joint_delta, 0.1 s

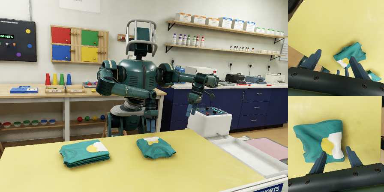R joints 87 15 -105 121 -115 83 19, 341 -8 883, 26 0 -97, -97 0 -26, 55. L joints 89 52 -80 107 -82 91 -88, 439 191 1010, -2 -17 -99, 59 -80 13, 80. Torso joints 395. Base. Camera 1393 -509 1368, -90 37 -23, 37 93 8

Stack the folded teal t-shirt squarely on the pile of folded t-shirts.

R509515519501539500476505 L486503506488502470567500 B500500500
